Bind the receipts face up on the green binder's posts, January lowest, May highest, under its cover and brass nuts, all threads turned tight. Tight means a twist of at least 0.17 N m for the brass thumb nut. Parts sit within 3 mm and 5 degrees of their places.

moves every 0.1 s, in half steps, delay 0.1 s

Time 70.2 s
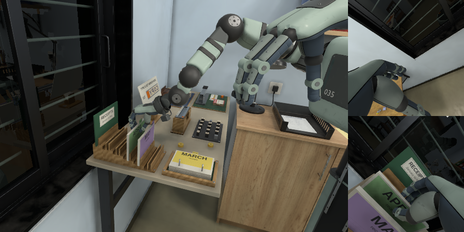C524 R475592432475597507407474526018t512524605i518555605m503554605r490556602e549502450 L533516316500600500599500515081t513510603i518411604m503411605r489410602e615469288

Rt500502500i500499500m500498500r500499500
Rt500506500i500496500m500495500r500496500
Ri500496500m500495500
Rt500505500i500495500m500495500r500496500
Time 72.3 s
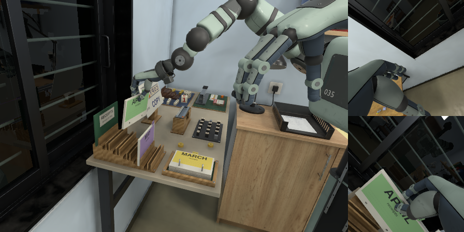C524 R475560432475597507407475527002t513532605i517547605m503546605r489545602e557482455 L533516316500600500599500515081t513510603i518411604m503411605r489410602e615469288

R537484514473518487500
R537504514471520484500t500517493i500491496r500498499
R537516514471520484500
R537518512471520484500
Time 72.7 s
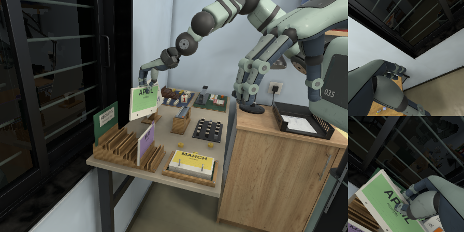C524 R482556433485598491410490542002t513532605i517547605m503546605r489545602e561479463 L533516316500600500599500515081t513510603i518411604m503411605r489410602e615469288

R539518512473520485500
R539518512473520485500
R539518512471520486500
R539518512471520486500t499517493
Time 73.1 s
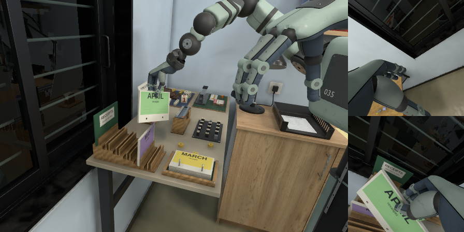C524 R490560435493596472417510555002t513532605i517547605m503546605r489544602e563481472 L533516316500600500599500515081t513510603i518411604m503411605r489410602e615469288

R539520512471520484500
R539520512471518484500
R539520512471518484500
R539520512471520484500
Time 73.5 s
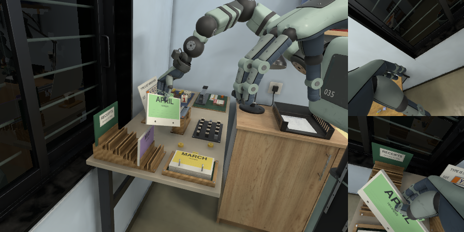C524 R498564437497588452428531562002t513532605i517547605m503546605r489544602e566485482 L533516316500600500599500515081t513510603i518411604m503411605r489410602e615469288

R539520512471520484500
R541522512471520484500
R542524510471520484500
R542528510471520484500t498517493r501498499
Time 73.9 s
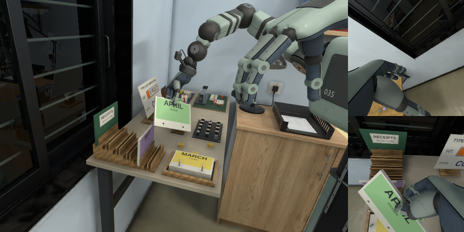C524 R507569439498576435442553563002t513532605i517547605m503546605r489544602e571491492 L533516316500600500599500515081t513510603i518411604m503411605r489410602e615469288

R540530508471518484500
R540534508471518484500
R540540506471520486500
R540544506473520487500
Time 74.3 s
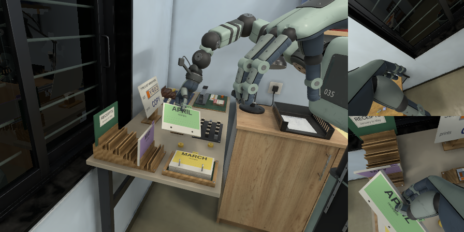C524 R515575440495560420459572556002t512532604i517547605m503546605r490544602e578499501 L533516316500600500599500515081t513510603i518411604m503411605r489410602e615469288

R542550504471520484500
R540554502471520484500
R540560500471520484500
R540564500471520484500
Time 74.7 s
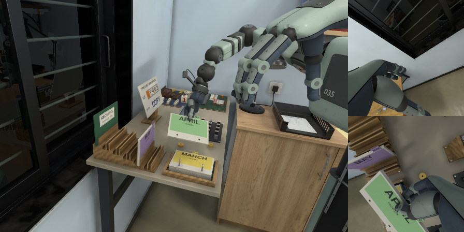C524 R523585440488542410475586544002t512532605i517547605m503546605r490544602e584509508 L533516316500600500599500515081t513510603i518411604m503411605r489410602e615469288

R538566500473520487500
R538564500473518487500
R532550500477514489500
R524536499484512491500
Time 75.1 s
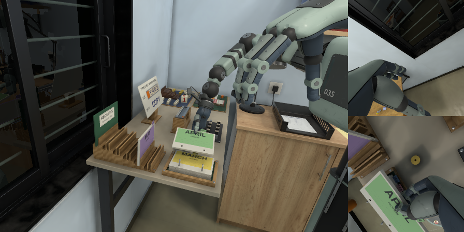C524 R531599440478525406490596527002t512532605i517547605m503546605r490544602e588517510 L533516316500600500599500515081t513510603i518411604m503411605r489410602e615469288

R512516499492506498500
hold
R502500500500500500500
hold
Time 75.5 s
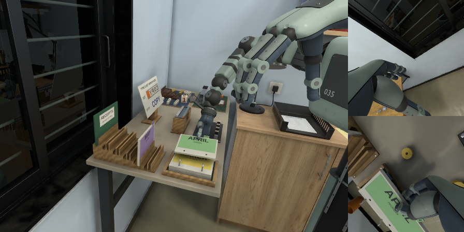C524 R533604440474518405495598520002t512532605i517547605m503546605r490544602e588520511 L533516316500600500599500515081t513510603i518411604m503411605r489410602e615469288

R502498498
R499496488496502504500
R495494480494504508500
R495494472494504508500
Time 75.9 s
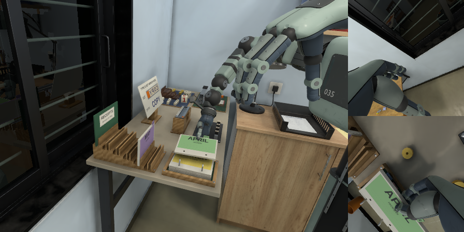C524 R533604439473517405495598519002t512532605i517547605m503546605r490544602e588520510 L533516316500600500599500515081t513510603i518411604m503411605r489410602e615469288

R494494468494502508500
R494498466
R494500466
R494500470
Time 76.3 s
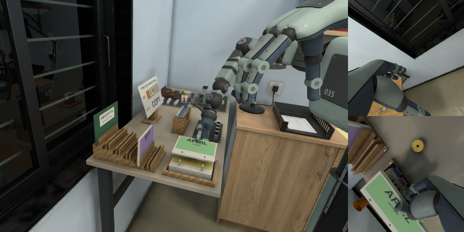C524 R531603433471512405490598516002t512532605i517547605m503546605r490544602e584521508 L533516316500600500599500515081t513510603i518411604m503411605r489410602e615469288

R495500476t497517493
R499500486
hold
hold
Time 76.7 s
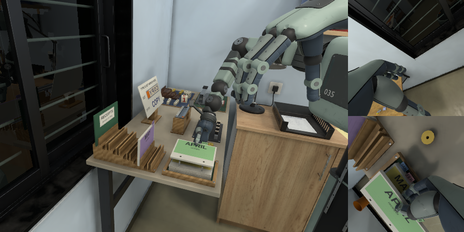C524 R530604428471512405490598516002t512532605i517547605m503546605r490544602e580521506 L532516316500600500599500515081t513510603i518411604m503411605r489410602e615469288

hold
R502500500498502500500
R502502502496502500500
R502504502
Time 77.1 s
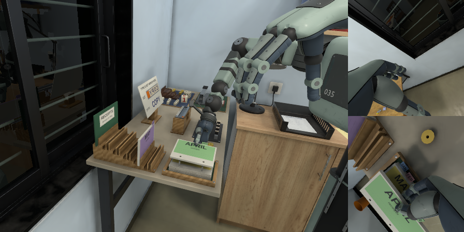C524 R530604428470511405491598515002t512532605i517547605m503546605r490544602e579521506 L533516316500600500599500515081t513510603i518411604m503411605r489410602e615469288

R502506500
R502506498
R502506498
R502504500504500498500
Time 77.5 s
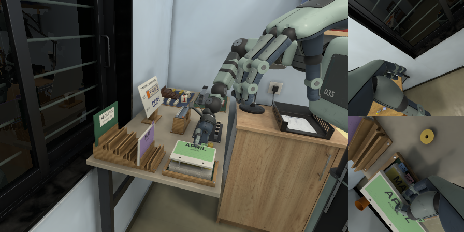C524 R530605428470511405491599514002t512532605i517547605m503546605r490544602e579522505 L533516316500600500599500515081t513510603i518411604m503411605r489410602e615469288

R502502500510500497500e494498496
R502502500516500495500
R502502500520500495500
R502500498522500495500
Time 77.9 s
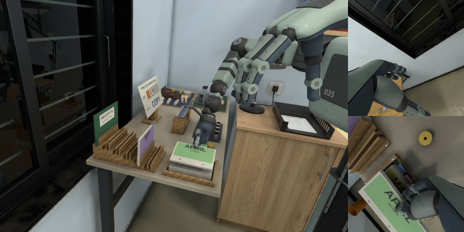C524 R530606428470520407494597523002t512532605i517547605m503546605r490544602e578522504 L533516316500600500599500515081t513510603i518411604m503411605r489410602e615469288

R502500498522500495500
R502502498518502495500
R502502498514502495500
R502500500510500497500
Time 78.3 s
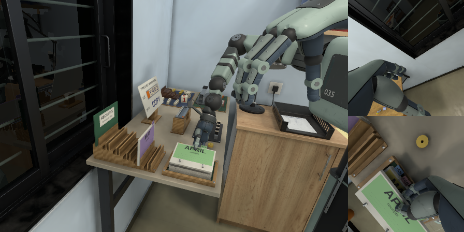C524 R530608428471534411497593537002t512532605i517547605m503546605r490545602e574518502 L533516316500600500599500515081t513510603i518411604m503411605r489410602e615469288

hold
hold
hold
R502498502504500498500t499520491i500490496m501495498r500497498
R502498502508500498500t502530484i499484493m501492496r500495497
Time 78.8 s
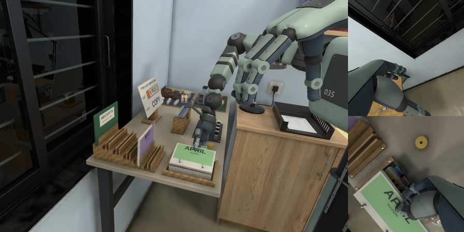C524 R530608428472537412498592539002t512532605i517547605m503546605r490545602e572517500 L533516316500600500599500515081t513510603i518411604m503411605r489410602e615469288

R502498500512500497500t502532482i499483492m501491495
R502498500514500495500i498482491m500490495
R504498500514500495500i499481491
R504498502510500497500t501524488i500485493m500492496r501496498
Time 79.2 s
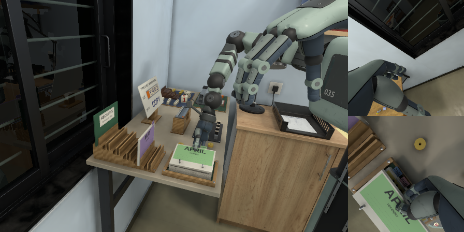C524 R529608428473545415501589547001t512533604i517548605m504546605r489545602e570515498 L533516316500600500599500515081t513510603i518411604m503411605r489410602e615469288

R502500502506500498500t500509497i498494498m501497499r500499499
R502500502t499500500i497500500m501500500r500501500
Rt499500500i498501500m501501500
Rt499500499m501501499r500501500
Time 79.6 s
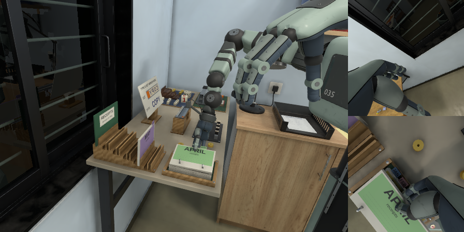C524 R530608428473550417502586551004t512531605i517549606m503547606r489546602e568513496 L533516316500600500599500515081t513510603i518411604m503411605r489410602e615469288

Rt500500499i499501499m501501499r500501500
Rt500498499i499503499m500503499r500503500
Rt500497500m500503500
Rt500498500i500503500
hold
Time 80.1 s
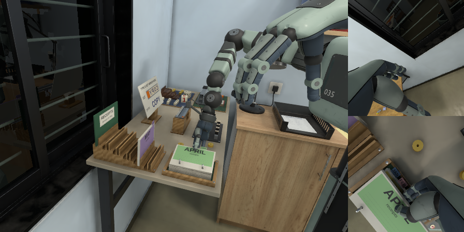C524 R530608428473550417502586551010t512529604i516552605m504551605r489549602e568513496 L533516316500600500599500515081t513510603i518411604m503411605r489410602e615469288

R502498502
R505498510i500499500
R507498518i500498500
R509498524i500498500
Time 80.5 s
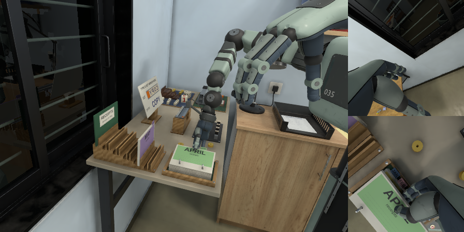C524 R530608429473550417502586551011t512529604i516553605m504552605r488550602e568513496 L533516316500600500599500515081t513510603i518411604m503411605r489410602e615469288

R509498526i500498500
R511500527
R509496526502498502500t500497500i500502500m500502500r500504500
R505474524508492504500t500496500i501503500m500503500r501505500
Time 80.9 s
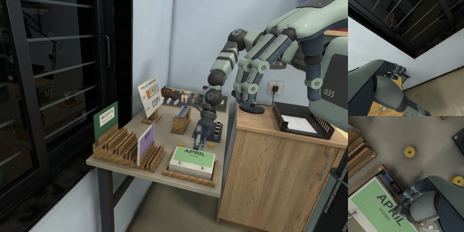C524 R531608434473550417502586551010t512529604i516551605m504552605r488550602e573513500 L533516316500600500599500515081t513510603i518411604m503411605r489410602e615469288

R501454522516486507500m499503500
R491448516521480511500i501502500e506470500
R482452507525476513500t500499501i501501500e491468487
R472456499525476511500e475464473
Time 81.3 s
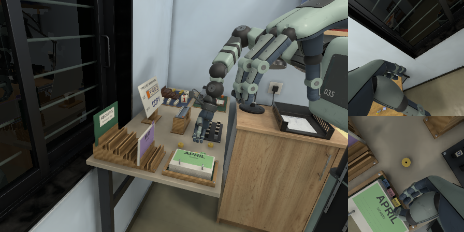C524 R531601439478556420492580559017t512525604i517554605m503555605r489555602e576509503 L533516316500600500599500515081t513510603i518411604m503411605r489410602e615469288

R466462494525476511500
R464466492527476513500
R466464492527474513500
R466464494525474513500
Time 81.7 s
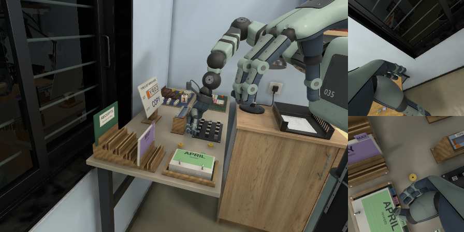C524 R524593439487570429474566570018t512524605i517555605m503555605r489555602e571501496 L532516316500600500599500515081t513510603i518411604m503411605r489410602e615469288

R466466494525476513500
R466468492525476513500
R466472492525476513500
R466476492525476511500
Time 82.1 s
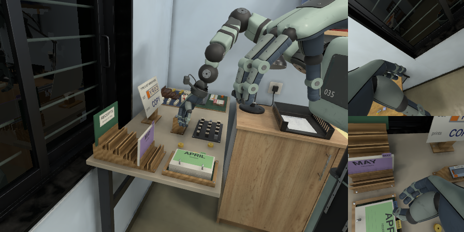C524 R517586438492581442454548574018t512524605i517555605m503555605r489555602e566493487 L533516316500600500599500515081t513510603i518411604m503411605r489410602e615469288

R466478492527476511500
R466480490525476513500
R467482488525476513500
R469488488525476513500
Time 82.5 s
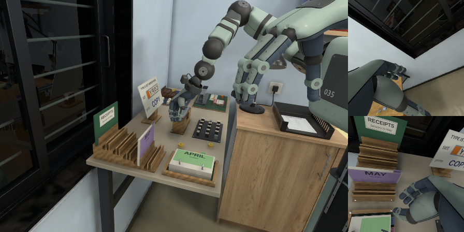C524 R509582437493590457437529572018t512524605i517555605m503555605r489555602e562488478 L533516316500600500599500515081t513510603i518411604m503411605r489410602e615469288

R466490490525476513500
R466494490525476513500
R467496488525476513500
R467500486525476513500
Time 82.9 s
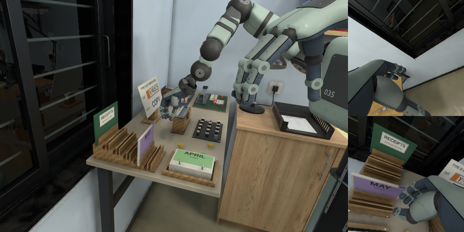C524 R501580435491596474423510563018t512524605i517555605m503555605r489555602e558486468 L533516316500600500599500515081t513510603i518411604m503411605r489410602e615469288

R467502484525476513500
R469506484525476513500
R467510486525476513500e482520463
R467512486525476513500
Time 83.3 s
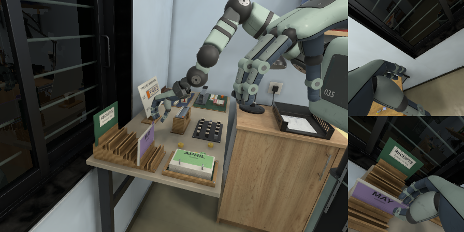C524 R493581432485598491412491548018t512524605i517555605m503555605r489555602e555487459 L533516316500600500599500515081t513510603i518411604m503411605r489410602e615469288

R469514484523476511500
R475512487520482509500
R482508491514488509500
R494504498508492504500
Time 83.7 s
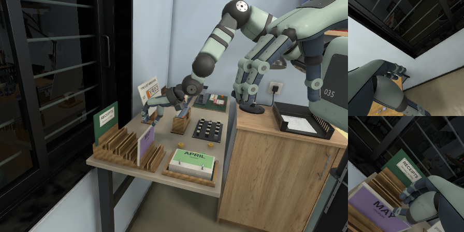C524 R486584429477597504407477530018t512524605i517555605m503555605r489555602e552491452 L533516316500600500599500515081t513510603i518411604m503411605r489410602e615469287

R500500500
hold
hold
hold
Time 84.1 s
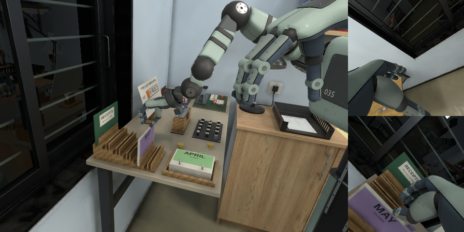C524 R484584429475597507407474525018t512524605i517555605m503555605r489555602e551492450 L533516316500600500599500515081t513510603i518411604m503411605r489410602e615469287

hold
R502514502500502502500
R502528502
R502534502
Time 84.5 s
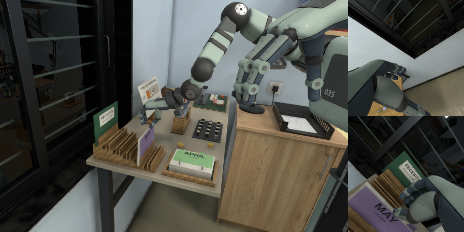C524 R484587429475596507407474526018t512524605i517555605m503555605r489555602e551493450 L533516316500600500599500515081t513510603i518411604m503411605r489410602e615469287

R502532502
R502530502
R502526500498500500500
R502516500
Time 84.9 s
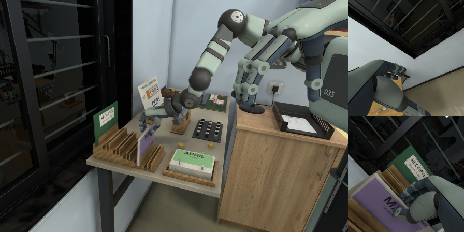C524 R484594429475596507407474526018t512524605i517555605m503555605r489555602e549498448 L533516316500600500599500515081t513510603i518411604m503411605r489410602e615469287

hold
hold
Rt501503500i500499500m500498500r500498500
Rt501506500i500496500m500495500r500495500
Rt500506500m500495500
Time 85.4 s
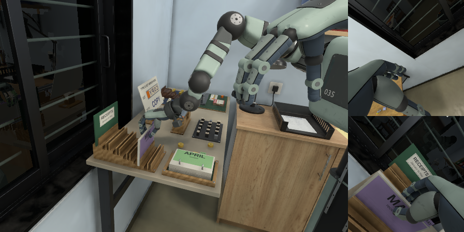C524 R484595429475597507407474527016t512526605i517554605m503554605r489554602e549500448 L533516316500600500599500515081t513510603i518411604m503411605r489410602e615469287

Rt500506500i500496500m500495500r500495500
Rt500506500i500496500m500495500r500495500
Ri500496500m500495500r500495500
Rt500501499i500495500m500499499r500500499
